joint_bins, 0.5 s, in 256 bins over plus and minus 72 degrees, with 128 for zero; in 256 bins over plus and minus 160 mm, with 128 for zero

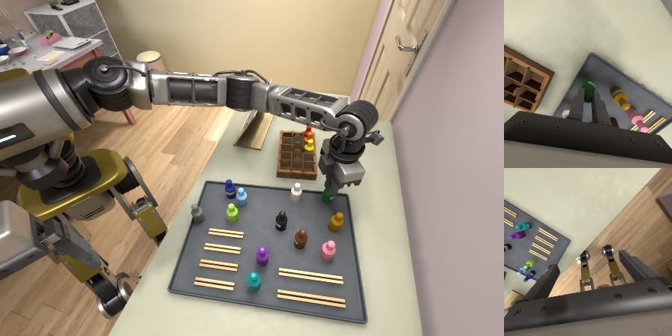R joints 115 11 -90 86 114 -96 76, 403 16 267, 0 0 -100, 0 -100 0, 110. L joints 59 63 -43 62 -111 100 54, 462 543 79, 0 0 -100, 89 -46 0, 15. Torso joints 376. Base. Camera 623 184 560, -54 38 -75, 62 79 -4

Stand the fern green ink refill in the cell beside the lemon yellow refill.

128 128 128 128 128 128 128 255 146 133 127 131 128 147 92 1 128 128 128 128
